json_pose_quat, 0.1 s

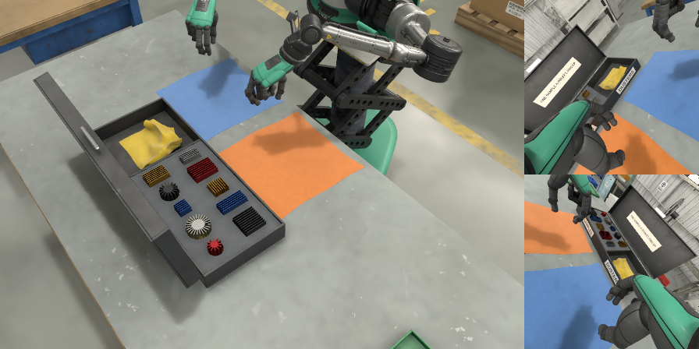R 565 -49 152, 0 0 -100, 81 58 0, 40, tips 15 19 125, 24 75 126, 7 75 125, -10 40 66, -22 39 60. L 572 232 148, -1 0 -100, -90 43 1, 41, tips 15 -19 124, 24 -75 125, 6 -75 125, -10 -40 66, -22 -39 60. Base. Camera 1173 1021 1003, -38 -52 -76, -79 61 -2
{"right": {"position": [0.565, -0.049, 0.152], "rotation": [0.001, 0.456, 0.890, 0.002], "gripper": 0.040, "thumb": [0.015, 0.019, 0.125], "index": [0.024, 0.075, 0.126], "middle": [0.007, 0.075, 0.125], "ring": [-0.010, 0.040, 0.066], "little": [-0.022, 0.039, 0.060]}, "left": {"position": [0.572, 0.232, 0.148], "rotation": [0.002, 0.534, -0.845, -0.004], "gripper": 0.041, "thumb": [0.015, -0.019, 0.124], "index": [0.024, -0.075, 0.125], "middle": [0.006, -0.075, 0.125], "ring": [-0.010, -0.040, 0.066], "little": [-0.022, -0.039, 0.060]}, "base": [0.000, 0.000, 0.000]}

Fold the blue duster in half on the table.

{"right": {"position": [0.569, -0.063, 0.136], "rotation": [0.001, 0.509, 0.861, 0.002], "gripper": 0.042, "middle": [0.007, 0.076, 0.125], "little": [-0.021, 0.039, 0.060]}, "left": {"position": [0.575, 0.208, 0.131], "rotation": [-0.001, 0.574, -0.819, -0.001], "gripper": 0.042, "thumb": [0.015, -0.018, 0.124]}}
